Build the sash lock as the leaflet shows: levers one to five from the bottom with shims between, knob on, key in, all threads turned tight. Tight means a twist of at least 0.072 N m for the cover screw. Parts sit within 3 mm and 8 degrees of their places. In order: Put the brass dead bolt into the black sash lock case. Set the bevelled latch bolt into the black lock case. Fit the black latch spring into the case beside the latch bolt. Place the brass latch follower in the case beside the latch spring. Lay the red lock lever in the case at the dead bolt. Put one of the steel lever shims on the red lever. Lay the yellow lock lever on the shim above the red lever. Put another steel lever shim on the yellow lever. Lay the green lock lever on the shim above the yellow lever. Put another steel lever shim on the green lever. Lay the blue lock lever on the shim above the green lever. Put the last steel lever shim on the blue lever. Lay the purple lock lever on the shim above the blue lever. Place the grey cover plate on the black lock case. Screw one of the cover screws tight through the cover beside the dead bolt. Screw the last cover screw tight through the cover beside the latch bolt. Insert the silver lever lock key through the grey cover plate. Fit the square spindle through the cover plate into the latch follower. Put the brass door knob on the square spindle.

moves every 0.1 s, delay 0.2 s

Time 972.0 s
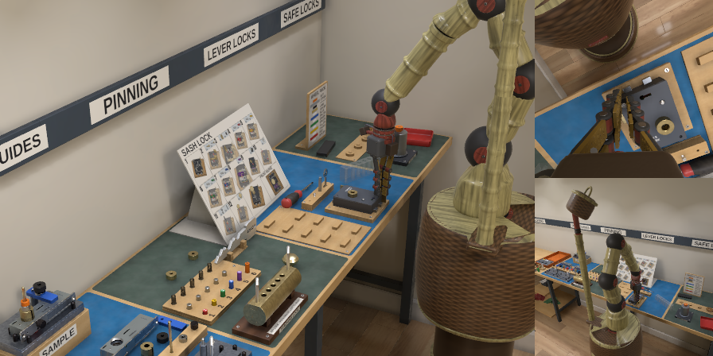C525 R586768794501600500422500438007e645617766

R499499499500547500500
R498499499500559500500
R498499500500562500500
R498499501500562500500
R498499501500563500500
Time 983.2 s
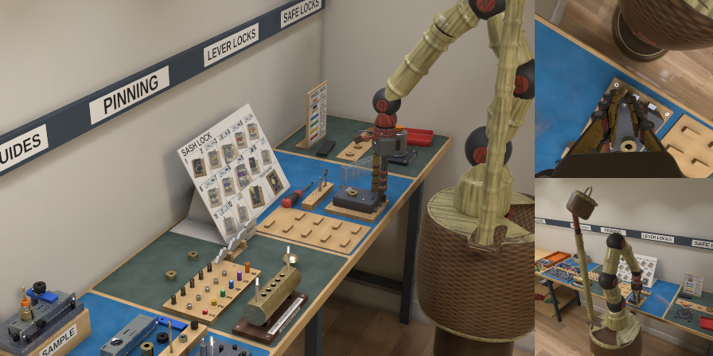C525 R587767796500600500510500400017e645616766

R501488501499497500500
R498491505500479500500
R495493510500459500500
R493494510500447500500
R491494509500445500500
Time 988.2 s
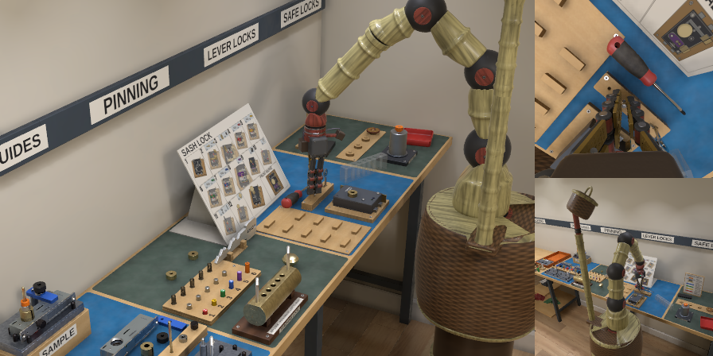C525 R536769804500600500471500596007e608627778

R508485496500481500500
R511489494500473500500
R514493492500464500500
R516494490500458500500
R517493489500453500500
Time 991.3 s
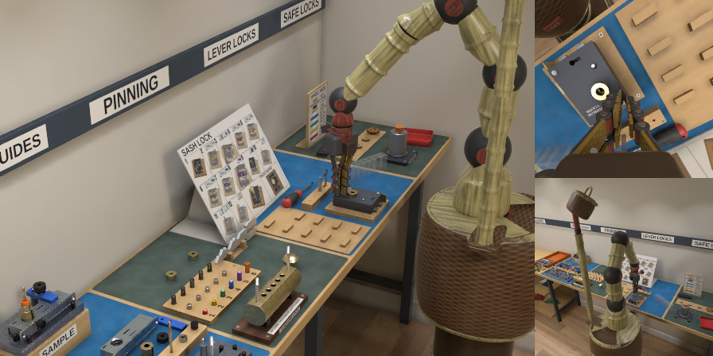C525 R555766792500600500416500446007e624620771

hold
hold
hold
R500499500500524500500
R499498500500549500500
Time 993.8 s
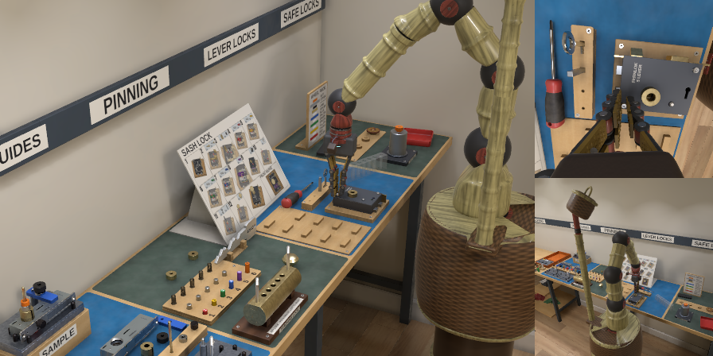C525 R555767794500600500585500448007e623621772

hold
R501498501500500500500
R501498501500500500510
hold
hold
hold
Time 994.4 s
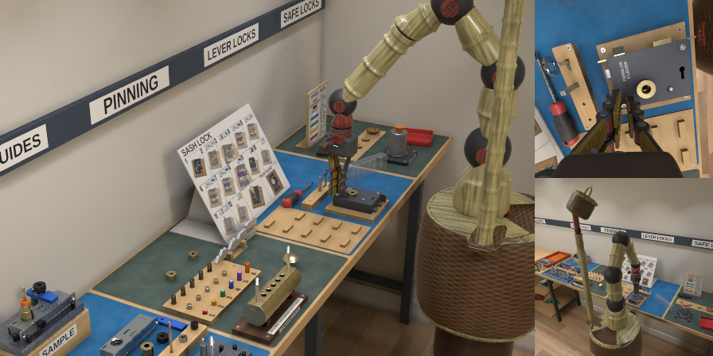C525 R555767794500600500577500436007e623621772

hold
hold
R501499500500496500500
R500498500500475501500
R499498501500453501500
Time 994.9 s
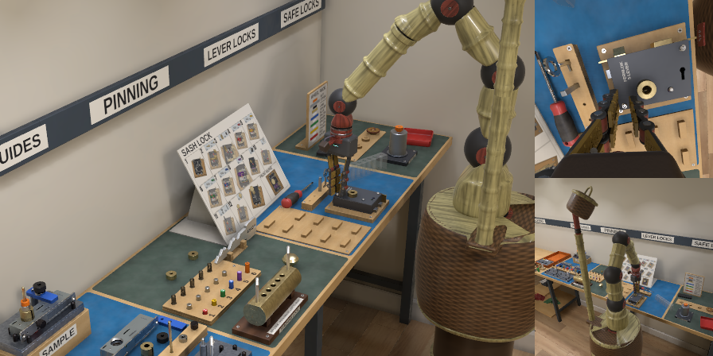C525 R555767794500600500578500438017e622621772

R499498501500440500500
R498498501501438500500
R498498500500438500500
R498498499500438500500
R499499499500437500500
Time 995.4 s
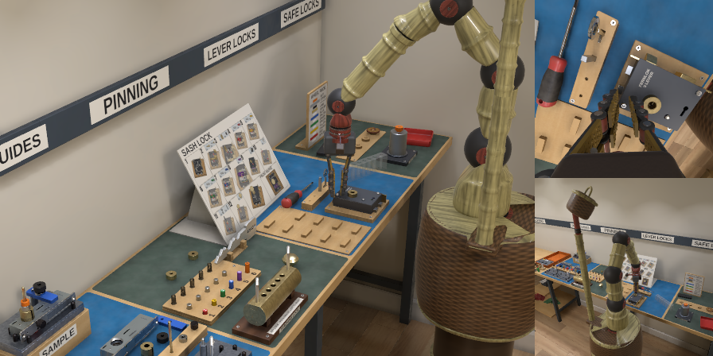C525 R553767795500600500598500518017e622621772

R499499498500437501500
R500499497500438501500
R500498497500438501500
R501498497501438500500
R502498497501437500500
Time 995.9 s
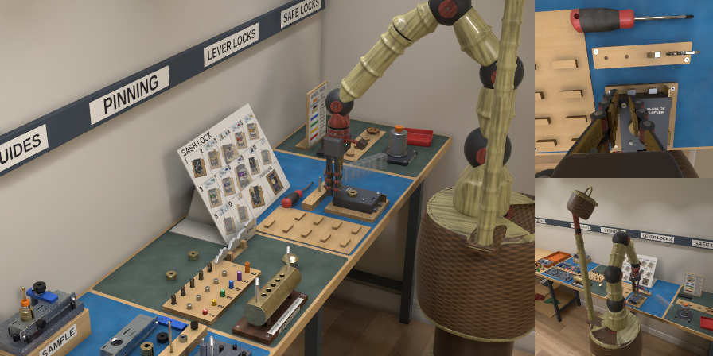C525 R552767793500600500518500598017e621621772

R502499497500437500500
R503499498500438500500
R504499498500438501500
R504498498500438501500
R505498499500438500500
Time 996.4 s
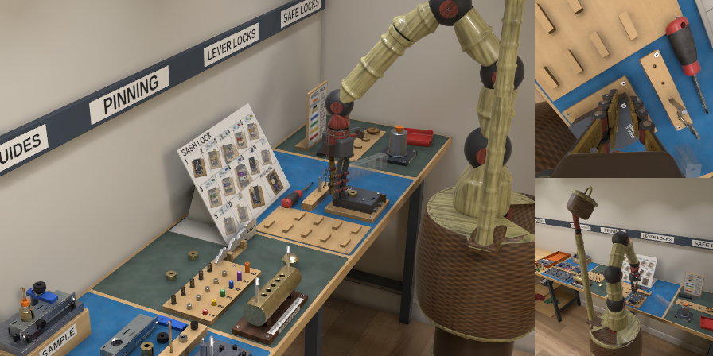C525 R553767792500600500427500569017e622621771

R505498500501437500500
R505499501500437500500
R504499501500442501500
R503499501500462501500
hold
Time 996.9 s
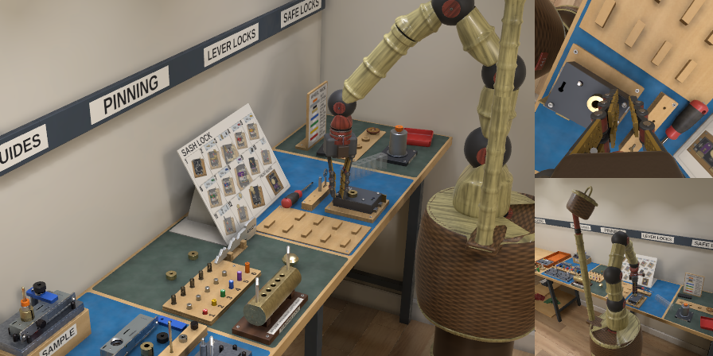C525 R554767791500600500406500466017e623621771

hold
R501498501500500500500
hold
hold
hold
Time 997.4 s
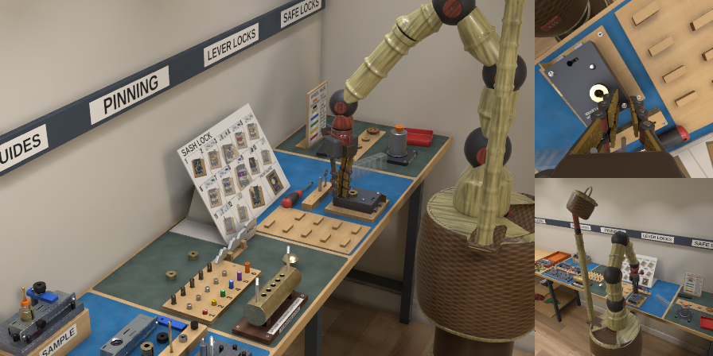C525 R555767792500600500416500446017e623621771

R501499500
hold
R502498500
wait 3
R501500500
R501502500500501499483
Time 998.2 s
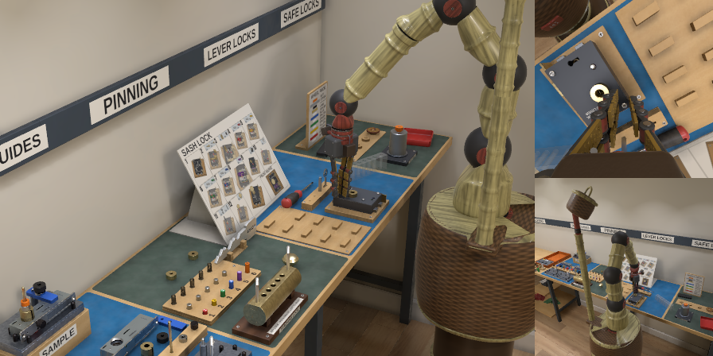C525 R555767792500600500416500446017e624621771

hold
R501500501500500500500
hold
hold
R501499500
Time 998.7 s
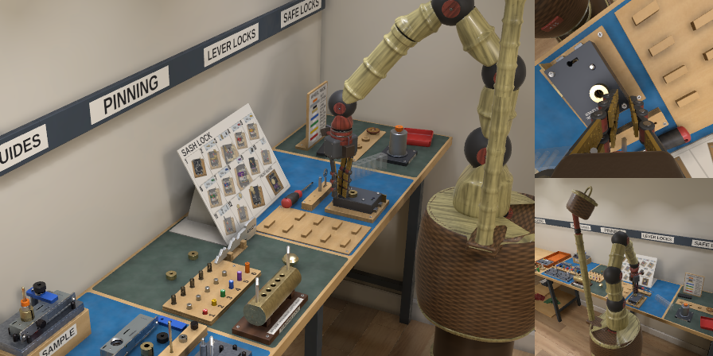C525 R555768792500600500416500446011e623621771

hold
hold
hold
hold
R502499500500504500500
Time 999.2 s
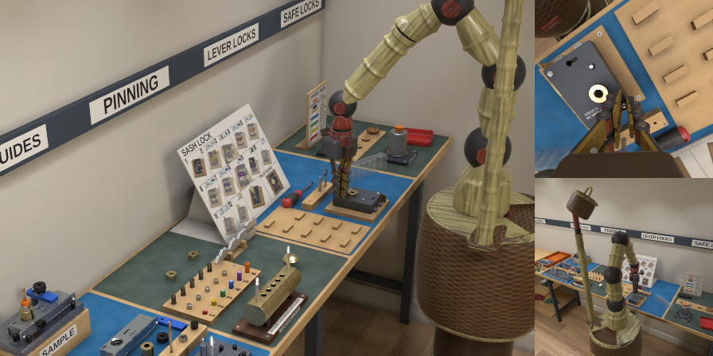C525 R555768792500600500416500446008e623621771

R501499500500524500500
R499499500500547500500
R499499500500560500500
R498498500500563500500
R498498501499563500500
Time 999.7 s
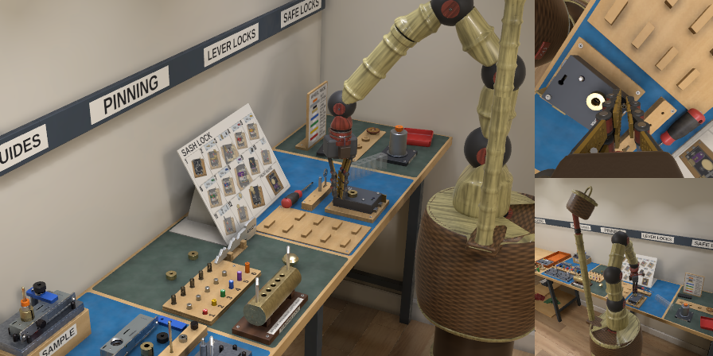C525 R554768791500600500400500508007e622621771

R499498502500563500500
R499498503500562500500
R500498503500562501500
R500498504500563500500
R501498504500563500500
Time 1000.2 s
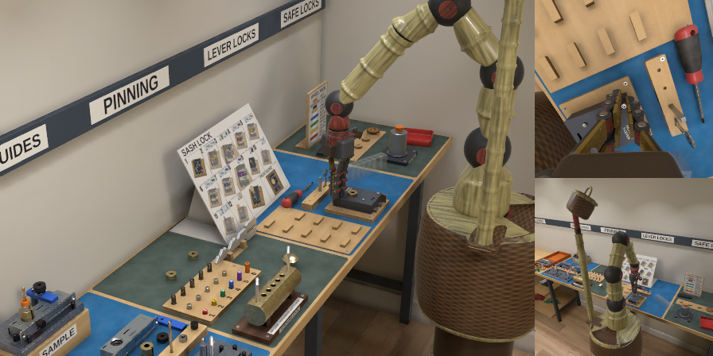C525 R552768792501600500462500592007e621621772

R502498504500563500500
R502498504500563500500
R503498504500563500500
R504498503500563500500
R504498503500563500500
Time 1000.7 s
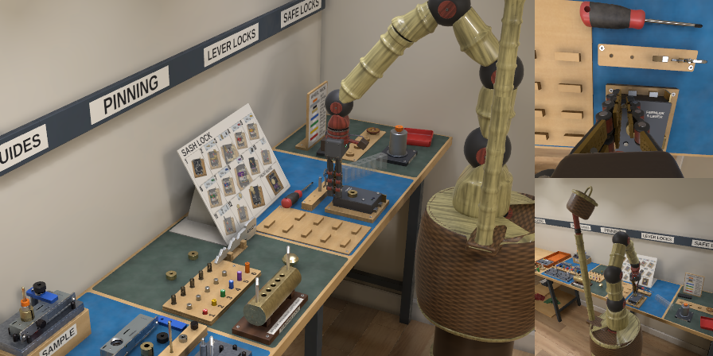C525 R553768794500600500565500576007e621622772

R505498502500563500500
R505498501500562500500
R505498501500562500500
R505498500500563500500
R505498500500559500500
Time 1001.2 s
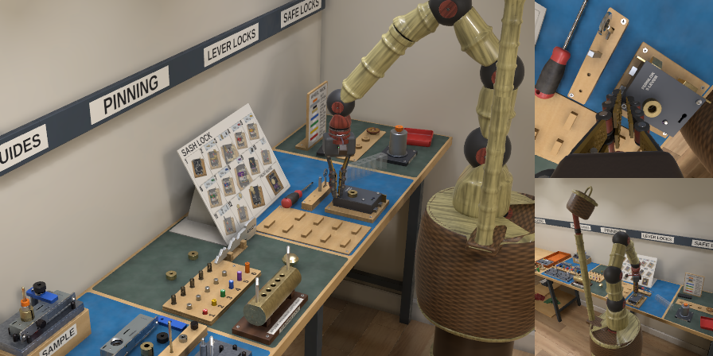C525 R554768794501600500599499487007e622621772

R504498500500539500500
hold
hold
hold
R502498501500500500510
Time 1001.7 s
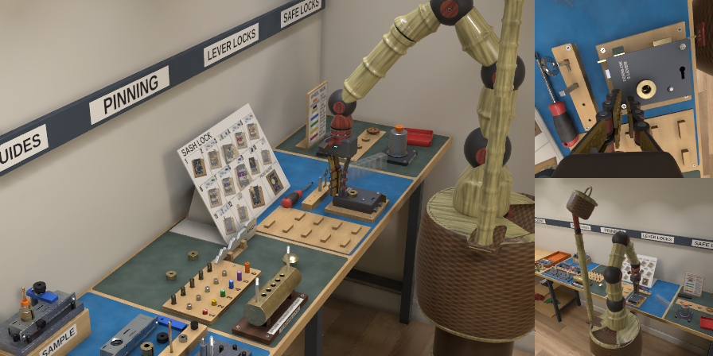C525 R555768794501600500577500436007e622621772

hold
hold
hold
hold
hold
R500499500500486500500
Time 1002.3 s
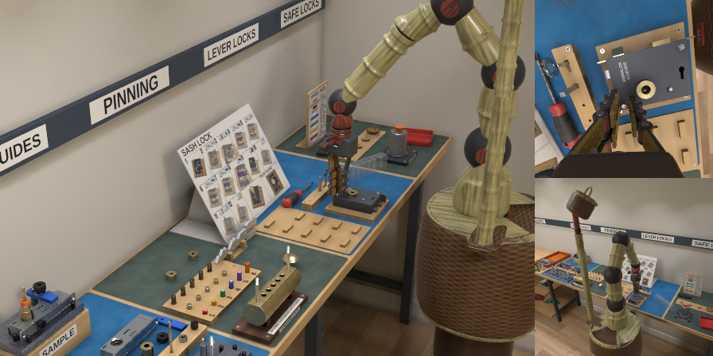C525 R555767794501600500576500435017e623621772

R499498501500463500500
R498497501500445501500
R498497501500438501500
R498498500500437500500
R498498499500438500500
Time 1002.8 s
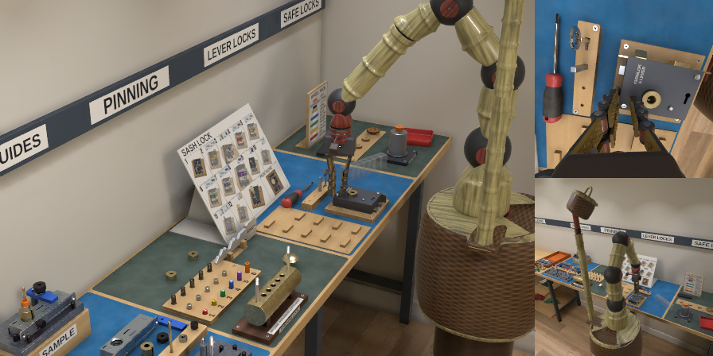C525 R554767795500600500600500496018e622621772

R498498499500438500500
R498498499500438500500
R499499498500437500500
R500499497500437500500
R501499497500438500500
